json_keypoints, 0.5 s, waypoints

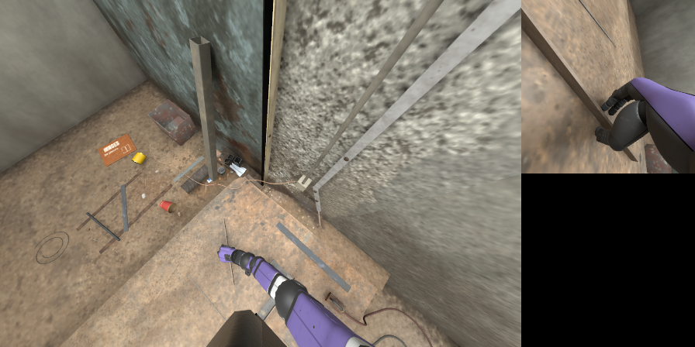R 344 115 19, 33 -23 -91, 57 82 0, 30, tips 15 25 122, 24 70 123, 6 70 122, -9 32 78, -19 32 71. Base. Camera 238 -41 1081, 24 -27 -93, -74 -67 0
{"arm": {"points": [304.0, 142.4, 128.3, 329.6, 94.2, 18.5, 358.1, 135.4, 18.5], "thumb": [15.1, 24.8, 122.0], "index": [23.7, 69.6, 122.8], "middle": [6.4, 70.2, 122.5], "ring": [-8.5, 31.5, 77.9], "little": [-18.6, 32.0, 70.6]}, "base": [0.0, 0.0, 0.000]}

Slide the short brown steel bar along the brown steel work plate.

{"arm": {"points": [303.0, 141.9, 127.5, 331.5, 97.9, 17.7, 354.1, 130.6, 17.7], "thumb": [15.1, 30.8, 122.0], "index": [23.6, 65.6, 122.8], "middle": [6.4, 66.2, 122.5], "ring": [-8.6, 31.4, 77.4], "little": [-18.4, 32.3, 70.9]}, "base": [0.0, 0.2, 0.000]}
